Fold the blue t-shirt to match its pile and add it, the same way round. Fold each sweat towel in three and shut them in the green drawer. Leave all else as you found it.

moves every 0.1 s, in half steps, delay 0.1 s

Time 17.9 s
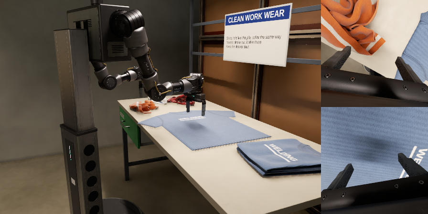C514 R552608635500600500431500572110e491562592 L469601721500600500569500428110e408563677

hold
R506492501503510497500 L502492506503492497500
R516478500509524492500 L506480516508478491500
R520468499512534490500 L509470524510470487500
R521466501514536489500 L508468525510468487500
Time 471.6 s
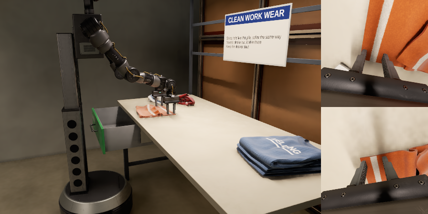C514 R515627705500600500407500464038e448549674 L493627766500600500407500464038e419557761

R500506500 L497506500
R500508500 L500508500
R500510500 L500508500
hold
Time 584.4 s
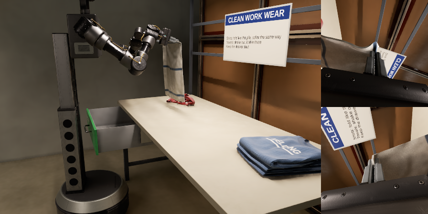C514 R529498719587532537471595487003e462534650 L506498777593532516532405505003e427524825

hold
hold
hold
hold
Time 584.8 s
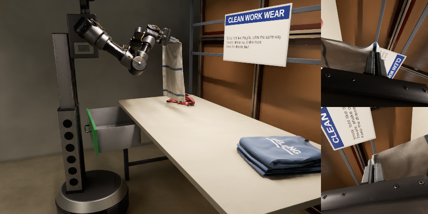C514 R529498719587532537471595487003e462534650 L506498777593532516532405505003e427524825

hold
hold
hold
hold
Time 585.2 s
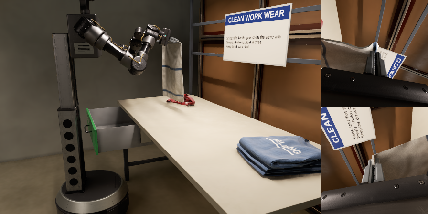C514 R529498719587532537471595487003e462534650 L506498777593532516532405505003e427524825

hold
hold
hold
hold
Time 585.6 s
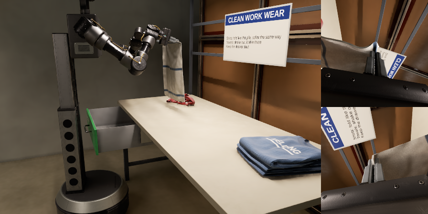C514 R529498719587532537471595487003e462534650 L506498777593532516532405505003e427524825

hold
hold
hold
hold
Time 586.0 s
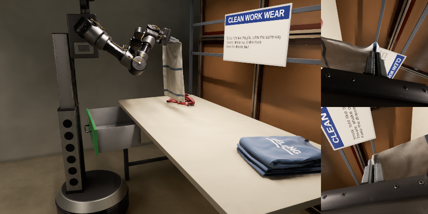C514 R529498719587532537471595487003e462534650 L506498777593532516532405505003e427524825

hold
R507516502498502501500 L507516505498498501500
R515532506 L513534510497496503500
R522542505500504503500 L517542512498496504500
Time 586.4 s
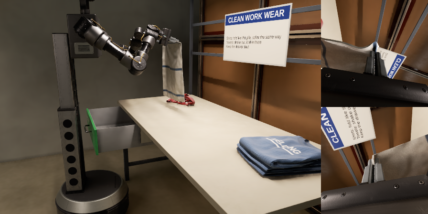C514 R529499719587532537471595488003e462533649 L507499777593532516531405505003e427524825

R521544503498504504500 L519542510498496504500
R514544501498502507500 L514542507498496507500
R507540502496500508500 L507540505498498507500
R504540502496500508500 L503538503498500510500
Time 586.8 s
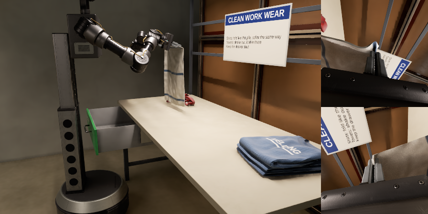C514 R533508720587535534467594487003e466528640 L511508779592536518535407508003e425527825

R502538499496500508500 L500538503498500510500
R494538492496500508500 L492536496498498510500
R485534489496500508500 L485532492498498507500
R480532488498500507500 L480530491499500506500
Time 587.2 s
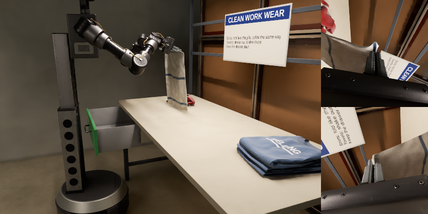C514 R533516720585541533462591485003e463532641 L511517779589542518541409509003e422534820

R475532489498500507500 L474534490499500508500
R467536486496500508500 L466536487498500510500
R461542481495500509500 L459542482498500510500e493490516
R457546479495502509500 L455542483499498511500e494486521
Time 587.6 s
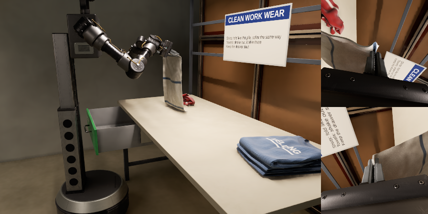C514 R528523718583546533457589483003e458539642 L506524776587546517545411510003e420534823

R455544480495502509500 L453542481497498513500e492496512
R456542482495500512500 L453544481497500513500e489504506
R456544482495500512500 L453546481497500513500
R458546483495502512500 L455548483497500513500
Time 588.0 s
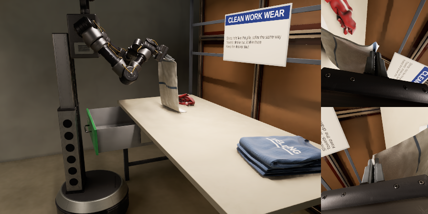C514 R519533714579553532451585481003e446550648 L497532772583553517552415511003e418532827

R461548481495502512500 L456550482497500515500
R462550479496500514500 L459550482497500515500
R459550479493500514500 L458550480497500515500
R461550481493502514500 L458550483497498515500
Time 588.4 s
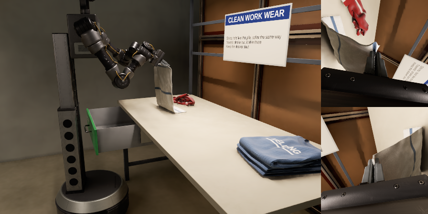C514 R511543710574561530443579478003e432559655 L488543768578561515560421513003e415535826

R461550481493502514500 L458550483497498515500
R461550481496500514500 L459550482497500515500
R461550481496500514500 L459550482499500514500
R461550481493500514500 L459550482499500514500e487516490
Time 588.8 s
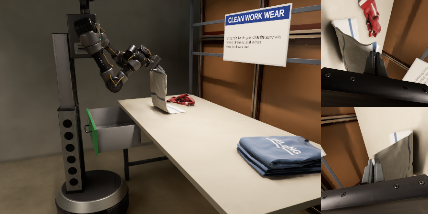C514 R502553706568568527436573475003e420563659 L479553764571569514567428515003e412540824

R461548481493500514500 L459548482497500515500e487518490
R461546481495500512500 L459548482497500515500
R465544482495502512500 L463546484499500514500
R468542483495502512500 L466544484497500513500
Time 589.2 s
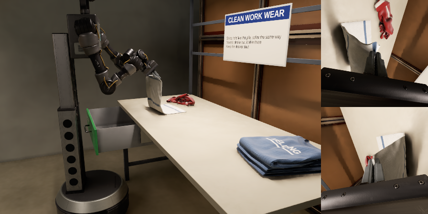C514 R494563702561575524430566472003e410567661 L471563760564576512574435516003e409543822

R466544481495500512500 L465544482497500513500
R466544481495500512500 L463542484497500513500
R466542481496500511500 L463542484499498514500
R466542481495500512500 L463544484499498514500
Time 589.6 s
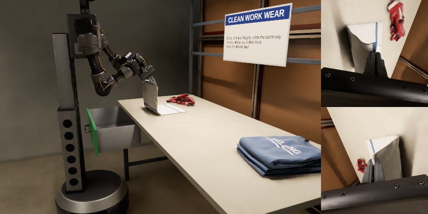C514 R487572699555581521425559470003e402568660 L464572757557581511579442517003e405547820

R465544482496500514500 L465542482499500511500
R466544481495500512500 L465542482497500513500
R465542482496500511500 L466542484497500513500
R462538479496500511500 L462540482499500511500
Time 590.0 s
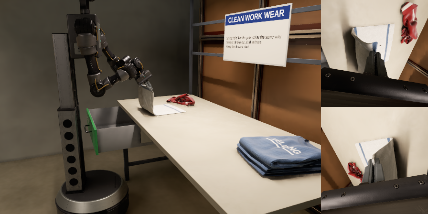C514 R480581695548586519420551468003e395570659 L457581753550586510584449518003e401552817

R461534481496502508500 L458534483499500508500
R458532480496500508500e462500492 L456532482499500508500
R457532479496500508500e459500498 L456532482498500510500
R458532480496500508500e461500496 L456532482498500510500
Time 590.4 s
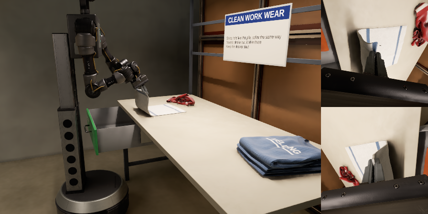C514 R472589691542589517417545467003e387570656 L449589749544589508587455519003e397554815

R458530480496500508500e465502482 L455532483499500508500
R458530480496500508500e463498484 L458530483499500508500
R461530481496500508500e468498483 L460528483499500508500
R476520486 L474518488
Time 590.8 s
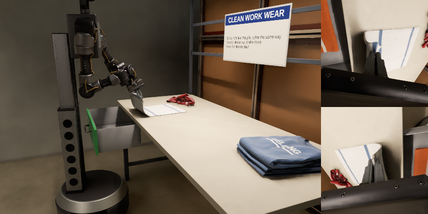C514 R462595687537592515415540466003e379570654 L440595745539592507590461519003e394556814

L489506496500500503500
hold
hold
L501500502
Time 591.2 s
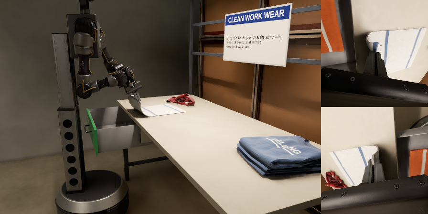C514 R459598685535593514414538466003e376570651 L436598744536593507591463519003e392557813

B495500500
B482500500
B466500500
B454500500
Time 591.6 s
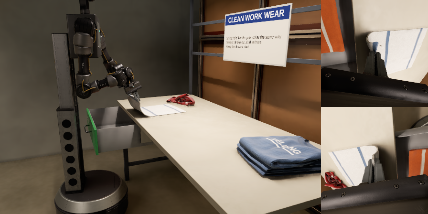C514 R457599685534593514414537466003e373570651 L434598743536593506591464519003e389557812

B449500500
B451500500
B461500500
B477500500
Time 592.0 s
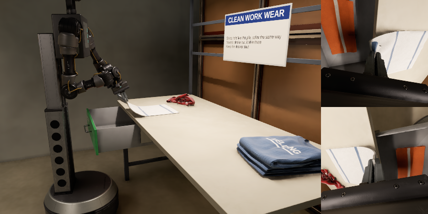C514 R435597681535592514414538466003e353570647 L412597739537593507591463519003e369557809

hold
hold
hold
hold
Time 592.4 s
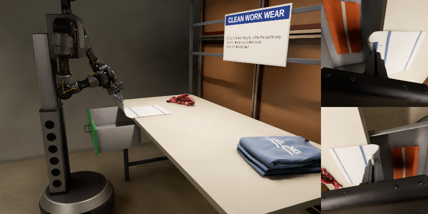C514 R430598680535593514414538466003e347570646 L407598739536593507591463519003e364557808

hold
hold
hold
hold
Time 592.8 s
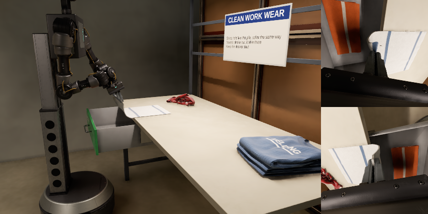C514 R430598680535593514414538466003e347570647 L407598739536593507591463519003e364557808

hold
hold
R515500506 L515500506
R531500513 L533502514
